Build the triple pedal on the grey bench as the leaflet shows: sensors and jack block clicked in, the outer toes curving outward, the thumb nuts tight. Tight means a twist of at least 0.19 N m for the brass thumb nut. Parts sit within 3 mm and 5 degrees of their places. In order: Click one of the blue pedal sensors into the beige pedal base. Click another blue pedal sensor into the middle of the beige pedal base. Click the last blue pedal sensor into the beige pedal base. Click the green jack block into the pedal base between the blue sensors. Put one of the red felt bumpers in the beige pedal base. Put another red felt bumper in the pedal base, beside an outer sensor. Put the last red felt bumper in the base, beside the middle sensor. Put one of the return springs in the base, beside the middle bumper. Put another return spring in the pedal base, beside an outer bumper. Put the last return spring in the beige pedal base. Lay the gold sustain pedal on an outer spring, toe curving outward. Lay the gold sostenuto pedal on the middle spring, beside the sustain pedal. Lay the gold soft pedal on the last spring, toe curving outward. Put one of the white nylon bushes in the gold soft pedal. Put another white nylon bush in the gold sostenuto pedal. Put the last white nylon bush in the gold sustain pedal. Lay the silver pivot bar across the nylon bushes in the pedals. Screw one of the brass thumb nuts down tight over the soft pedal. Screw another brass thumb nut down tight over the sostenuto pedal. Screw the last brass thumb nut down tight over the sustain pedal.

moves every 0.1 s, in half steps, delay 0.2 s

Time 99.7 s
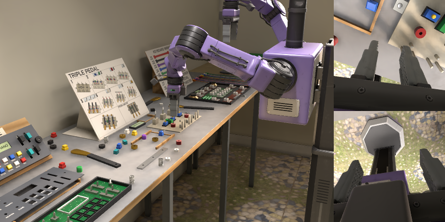C517 R571558680500600500543500590094e630531734 L512631646499600501519499598036e525544568

L515516377
L511524405
L507530440
L502534468
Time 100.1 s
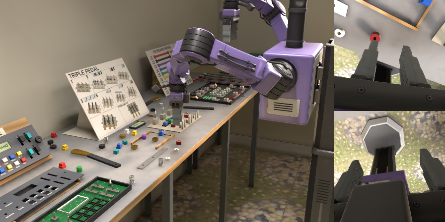C517 R571558680500600500543500590094e630531734 L514632625499600501519499598036e527544550

L502524486
L501512494
hold
L500500500
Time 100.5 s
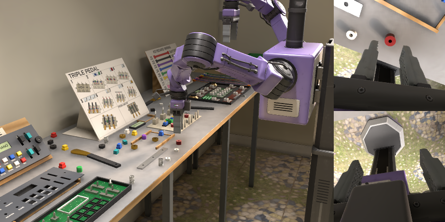C517 R571558680500600500543500590094e630531734 L515637619500600500519500598036e528547543

hold
L500504502
L502516502500502500500
L503532504
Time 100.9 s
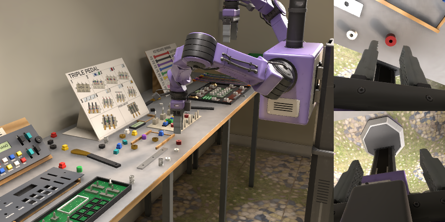C517 R571558680500600500543500590094e630531734 L515638619500600500519500598036e528547544

L504546502
L502552502
L502546500
L502536500
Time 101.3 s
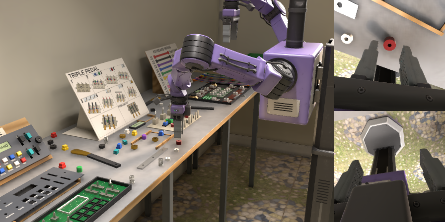C517 R571558680500600500543500590094e630531734 L516644619500600500520500598036e526548546

L500518500500500500500
L500508500
hold
hold
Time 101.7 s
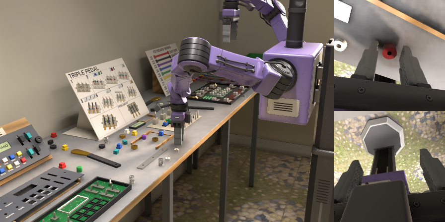C517 R571558680500600500543500590094e630531734 L516650619500600500520500598036e524551548

L500500500500500500480
hold
hold
hold
hold
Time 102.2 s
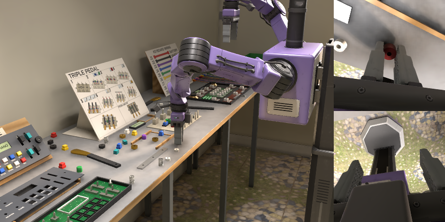C517 R571558680500600500543500590094e630531734 L516650619500600500520500598020e524551548

hold
L500478500e505496489
L500454502e510488483
L501428510
L502418518
L502424532
L502440547500502500500
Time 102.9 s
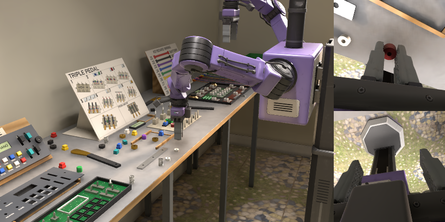C517 R571558680500600500543500590094e630531734 L515643620500600500520500598020e526549546

L502462565500506500500
L505478579500510500500
L506490603500514498500e484500597
L507496626500516500500e484512615
